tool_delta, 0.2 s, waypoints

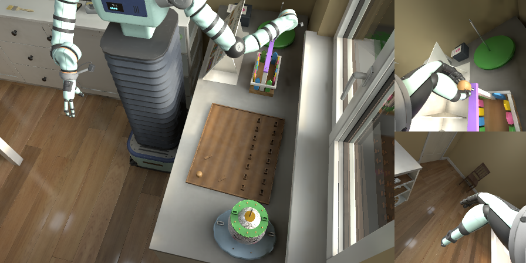R -503 1040 764, 0 100 0, -22 0 -98, 81, tips 13 -10 103, 18 89 104, 3 90 105. L 352 1176 1278, 0 100 0, 36 0 -93, 22, tips 14 -22 104, 18 -57 105, 3 -57 105. Base. Camera 1405, -2 85 52, 100 3 0

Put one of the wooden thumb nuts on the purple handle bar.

R500500500t500500500 L502498510500500500485t500489498i500508498m500503499
